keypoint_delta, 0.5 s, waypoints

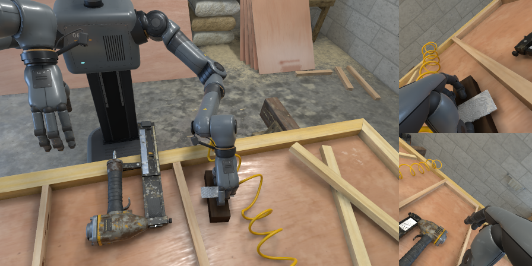R -267 443 420, 0 100 0, 28 0 -96, 96, tips 17 -13 122, 29 106 124, 6 107 125, -18 107 121. L 127 730 433, -1 100 0, -23 0 97, 27, tips 17 -17 108, 27 -76 109, 6 -43 75, -13 -40 67. Camera 1512, 6 72 69, 100 -9 0

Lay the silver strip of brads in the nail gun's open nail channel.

R500500500 L500502500502500493498501507t500496500i499508500m500500499r500500499
